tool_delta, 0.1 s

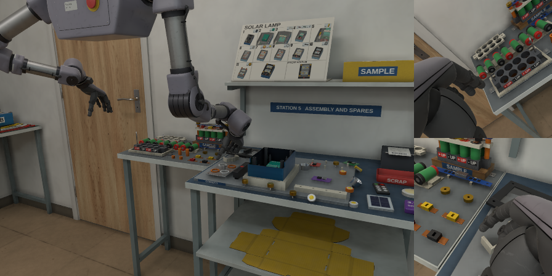R 56 393 1315, -47 87 13, 37 5 93, 58, tips 15 -3 125, 25 96 126, 5 44 74, -11 40 66, -27 38 60. L -496 203 1416, 0 100 0, -47 0 -88, 96, tips 15 12 123, 26 -105 124, 5 -106 125, -16 -106 122, -40 -102 103. Base. Camera 451, -1 23 97, 100 3 0

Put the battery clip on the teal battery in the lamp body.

R495512497491506515499t500500500i500500500m500500501r500500501l500500500 L500500500t500500500 B500500500
